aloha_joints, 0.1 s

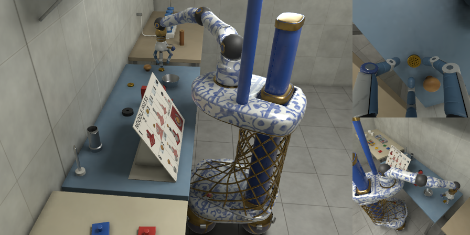R joints -136 -80 -129 52 -56 69 -58, 622 -258 52, -2 0 -100, 56 83 -1, 55, tips 0 -35 146, 30 18 147, -31 18 147. Torso joints 570. Base. Camera -417 1279 928, 43 -70 -58, -86 -52 -1
[-2.370, -1.392, -2.251, 0.908, -0.975, 1.199, -1.017, 0.38, 0.000, -0.035, 0.146, 0.030, 0.018, 0.147, -0.031, 0.018, 0.147, 0.570, 0.000, 0.000, 0.000]

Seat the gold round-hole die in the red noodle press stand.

[-2.388, -1.418, -2.250, 0.858, -0.981, 1.190, -1.027, 0.39, 0.000, -0.035, 0.147, 0.031, 0.018, 0.147, -0.031, 0.018, 0.147, 0.570, 0.000, 0.000, 0.000]
